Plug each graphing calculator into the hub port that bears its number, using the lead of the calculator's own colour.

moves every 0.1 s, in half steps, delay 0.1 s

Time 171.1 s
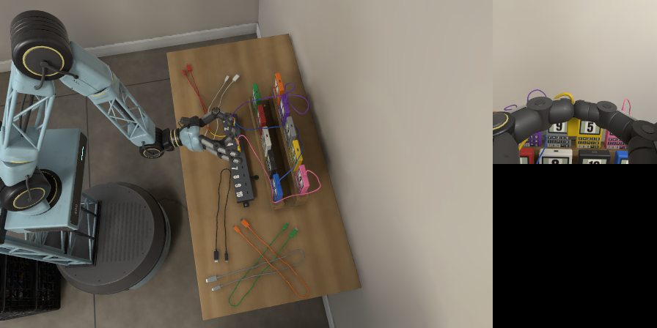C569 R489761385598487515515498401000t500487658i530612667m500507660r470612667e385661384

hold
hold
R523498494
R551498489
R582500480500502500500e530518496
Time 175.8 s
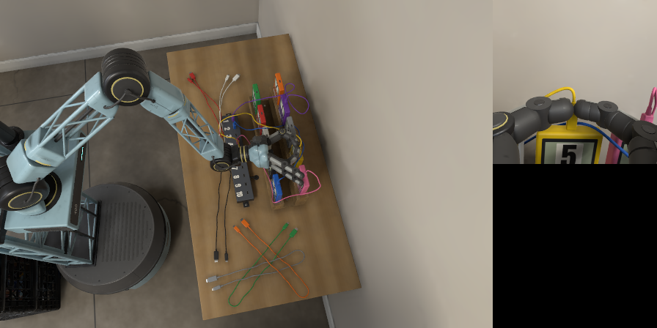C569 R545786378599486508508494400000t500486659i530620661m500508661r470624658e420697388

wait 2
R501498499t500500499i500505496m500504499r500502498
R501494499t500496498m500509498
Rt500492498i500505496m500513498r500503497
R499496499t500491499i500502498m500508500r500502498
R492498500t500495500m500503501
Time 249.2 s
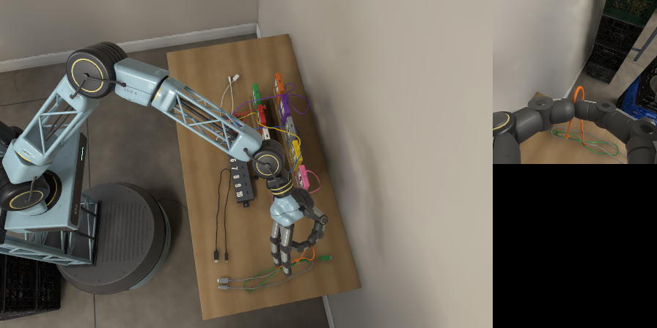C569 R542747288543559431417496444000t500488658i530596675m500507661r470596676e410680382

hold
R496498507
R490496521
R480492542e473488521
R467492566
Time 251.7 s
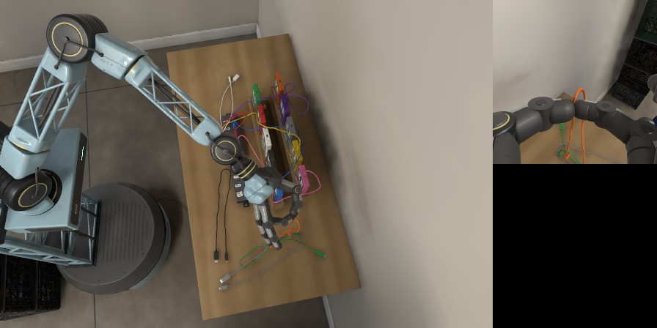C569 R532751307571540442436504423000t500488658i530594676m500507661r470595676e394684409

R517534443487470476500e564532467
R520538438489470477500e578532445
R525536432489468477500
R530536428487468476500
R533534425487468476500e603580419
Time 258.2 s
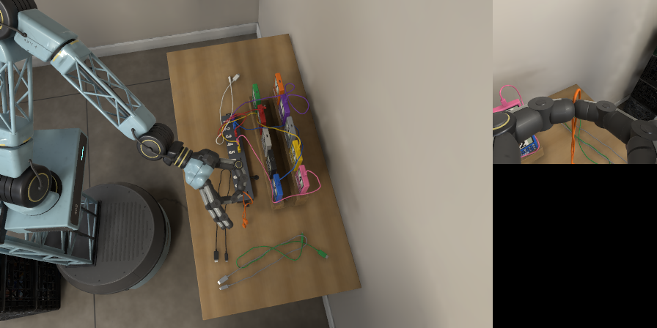C569 R496744324584534458456498410000t500488658i530605671m500507661r470605671e355664411

hold
hold
hold
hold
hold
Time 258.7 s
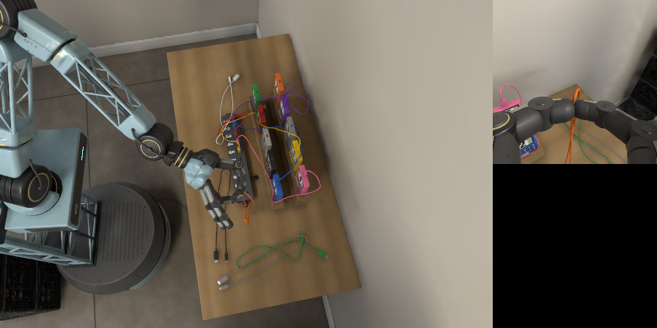C569 R496744324584534458456498410000t500488658i530605671m500507661r470605671e355664411

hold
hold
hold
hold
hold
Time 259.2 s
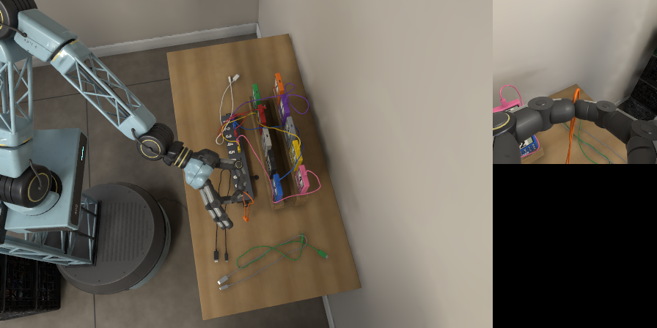C569 R496744324584534458456498410000t500488658i530605671m500507661r470605671e355664411

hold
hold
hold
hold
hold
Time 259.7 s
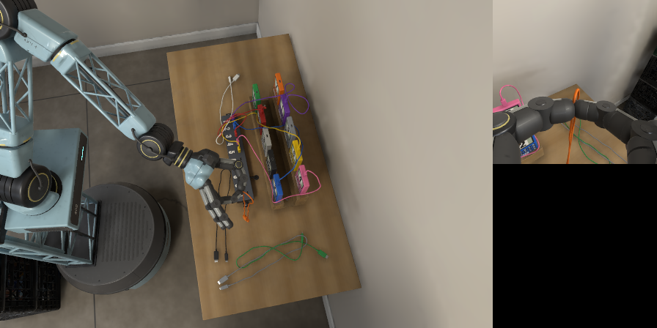C569 R496744324584534458456498410000t500488658i530605671m500507661r470605671e355664411

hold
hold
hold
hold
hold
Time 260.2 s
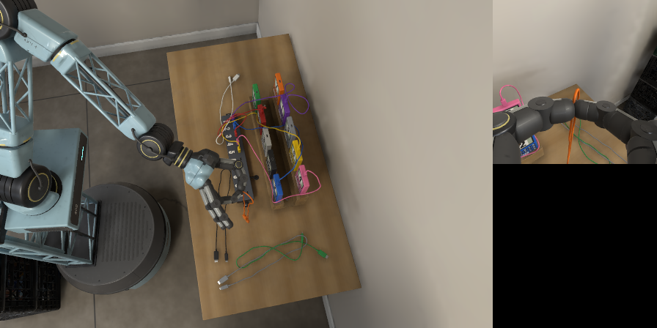C569 R496744324584534458456498410000t500488658i530605671m500507661r470605671e355664411

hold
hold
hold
R492502506500482497500e499466456
R482506510499462493500e500436412
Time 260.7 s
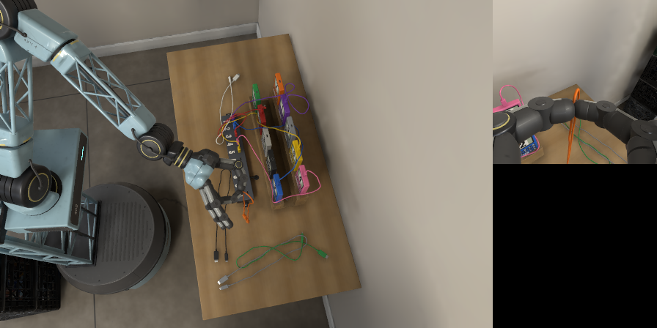C569 R496744325585534460458498409000t500488658i530605671m500507661r470605671e355661408

R472512511499454487500e511434395
R469518520499452484500i500498501m500492495r500498502e525450401
R475518520500456486500t500504497i500495502r500495503e542478432
R479518510501464487500t500505497i500494503m500491494r500493504e557496455
R484520507503468489500t500506497i500494503m500490494e566504462
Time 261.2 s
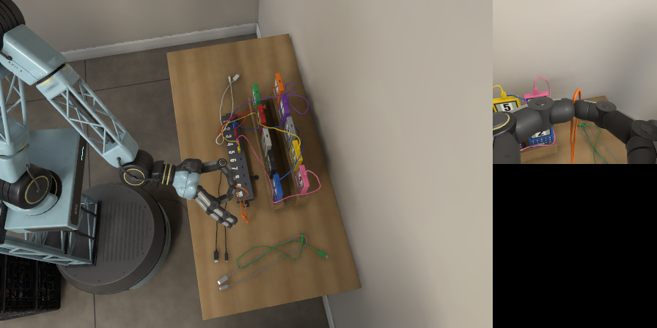C569 R490747328597524491491498400000t500488658i530602672m500507661r470603672e359652391

R489520503501470490500i500495502r500495502e572512465
R493522499503470492500i500496502e578522470
R497524494504472493500m500489493r500497501e583528473
R500524492504474493500e588534475
R503528483503478492500e596542475
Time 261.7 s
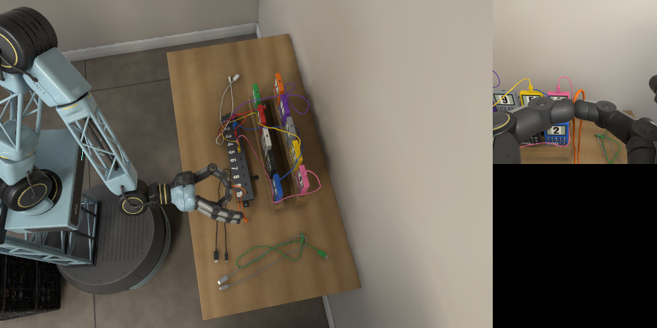C569 R488752330597515517518499402000t500489658i530595676m500507661r470595676e378656383

R506532472503482492500e602552472
R511536458503486494500e599556466
R516540445e591556463
R524540439501500499500t500505497m500491494e579552466
R538534442500504500500t500503498m500493496e564548473
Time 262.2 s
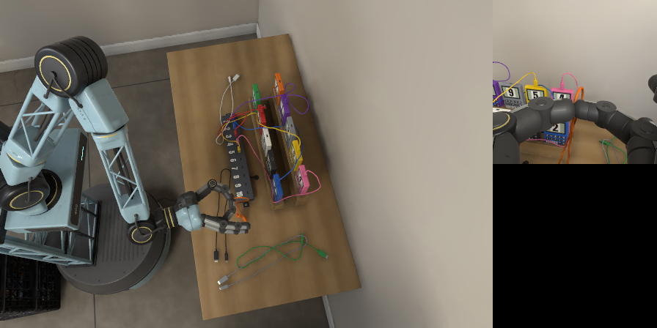C569 R490761321595509531531499405000t500489658i530595676m500507661r470595676e403669375

R555528445500512503500i500504498m500494496r500504499e542536486
R571520446497522508500i500506497r500506497e518522504
R583518448496528513500m500493496e503512520
R589524448494534520500t500504497i500501500m500492495r500500499e497512531
R591534446496540524500t500505497i500497501m500491494r500497501e496514538
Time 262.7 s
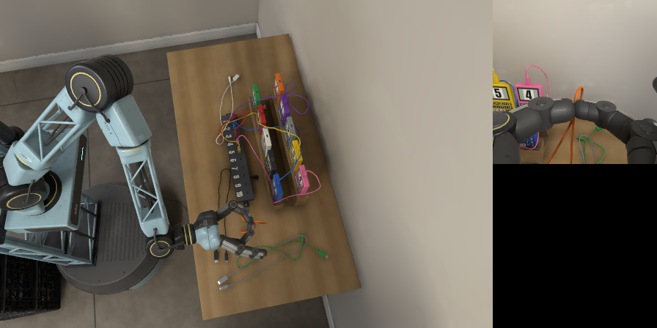C569 R506768305597514518519500402000t500488658i530600674m500507661r470600674e413679372

R588540449497542528500i500496502m500490494r500496502e499518538
R581548453497540531500t500506497i500496502e504522533
R575552456499540533500e510522521
R572558459501540533500m500489493r500498501e516522504
R566560462503538531500e521520487
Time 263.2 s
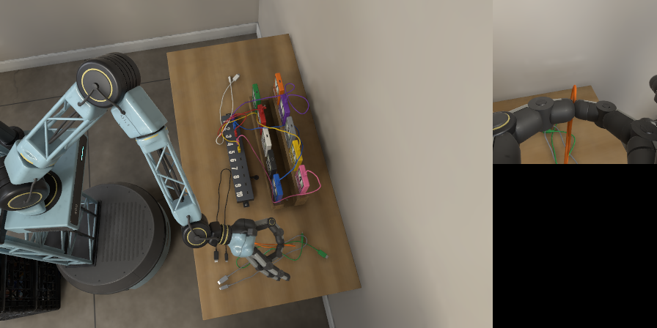C569 R529781291591539486485499401000t500488658i530596676m500507661r470596675e416684378

R559566466503536531500
R552564470503532528500
R540552477504526524500
R531542483504518518500
R527538484504514516500
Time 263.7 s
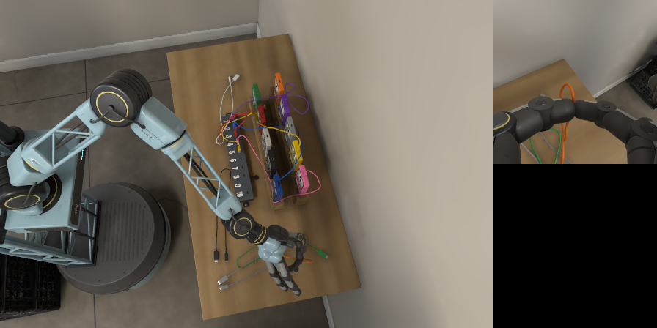C569 R544798281571561464457496410000t500489658i530595676m500507661r470595676e423688366

R528542486504514516500
R530544484506514517500
R527550484507514518500e525522401
R525556483508514520500e531542424
R527566487510514521500t500505497i500499500m500491494e537558435
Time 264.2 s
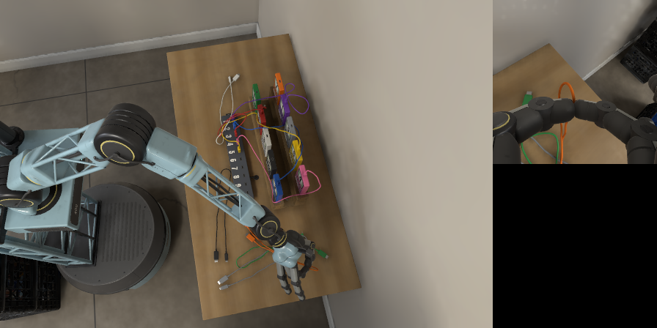C569 R551812276553574458445492417000t500489658i530595676m500507661r470595676e431693338

R530576484511514523500m500490494
R528586480513514527500m500489493
R523590483514512528500
R518586487514508525500
R514572492510506521500m500490494
